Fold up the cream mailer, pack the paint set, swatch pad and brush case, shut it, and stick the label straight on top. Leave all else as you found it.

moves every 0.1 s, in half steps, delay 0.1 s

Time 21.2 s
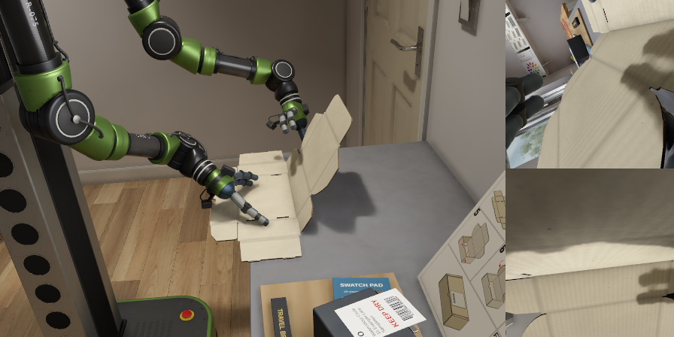C527 R491650507579560515485495599126t500405632i512594633m488591635e402565459 L518625536500523403546587521084t500551646i512449647m488449646e433559574

Lt500501499
hold
Rt500503502i500497502 L501498518t500510500i500491500m500491501
Rt500502502m500501500 L503492554t500518500i500483500m500483501
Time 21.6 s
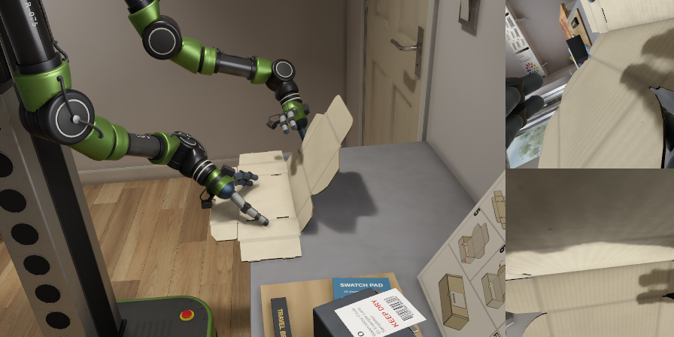C527 R491650507579560515485495599126t500405632i512594633m488591635e402565460 L519625536500524403546586522086t500552646i512449647m488449646e434559574

Rt500502501i500498501 L503486592t500521500i500480500m500481500
L499484616t500525493i500475493m500475493
Rt500502501 L493484626502498502500t500526487i500474487m500474487
L483486625508496504500
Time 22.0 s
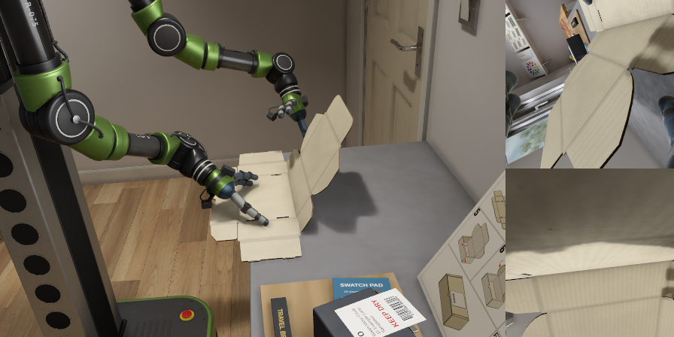C527 R491650507579560515485495599126t500405632i512594633m488592635e402565460 L519623550500524403546586522126t500579643i512422644m488422644e435558578

Rt500501501m500501499 L470488610518492509500
L455494584527486514500
L441498557533482518500
Rt500504503i500497502m500499501 L434500540537478520500
